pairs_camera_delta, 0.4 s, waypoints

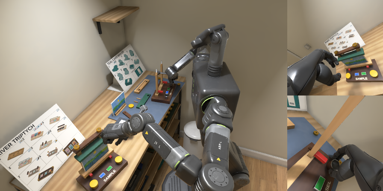R 233 -108 1713, 11 71 70, 22 -70 68, 28, tips 15 26 124, 23 68 125, 6 70 125, -10 42 56, -22 42 51. L -135 201 894, -19 75 64, 94 32 -10, 24, tips 15 -27 124, 24 -66 125, 6 -66 125, -10 -41 66, -22 -40 59. Base. Camera 1860, -7 -80 -59

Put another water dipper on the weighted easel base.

R: position x=+2 y=+1 z=+8 rotation rx=-8.1 ry=+3.0 rz=+5.3 grip=-14 thumb thumb_x=+0 thumb_y=+16 thumb_z=-4 index index_x=+0 index_y=-6 index_z=-1 middle middle_x=+0 middle_y=-10 middle_z=-3 ring ring_x=+0 ring_y=+0 ring_z=+0 little little_x=+1 little_y=-2 little_z=+2 | L: position x=+0 y=+0 z=+0 rotation rx=+0.0 ry=+0.0 rz=+0.0 grip=-1 thumb thumb_x=+0 thumb_y=+0 thumb_z=+0 index index_x=+0 index_y=+1 index_z=+0 middle middle_x=+0 middle_y=+1 middle_z=+0 ring ring_x=+0 ring_y=+0 ring_z=+0 little little_x=+0 little_y=+0 little_z=+0 | base forward=+0 left=+1 turn_left=+0.0
